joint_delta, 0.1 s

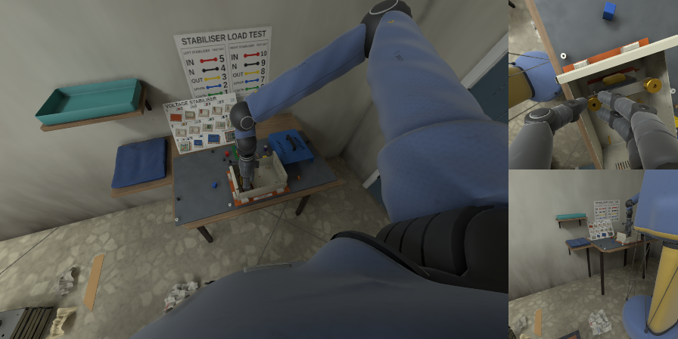R joints 100 32 -121 127 -64 -8 -158, 559 -129 900, 0 0 -100, 93 -38 0, 15, tips 0 -20 177, 15 17 179, -15 17 178. Torso joints 774. Base. Head -17 53. Camera 128 -27 1582, 58 -18 -80, -30 -96 0

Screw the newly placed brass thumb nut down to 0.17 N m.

R495500510498489503721499t500498500i500500499m500496500 T498
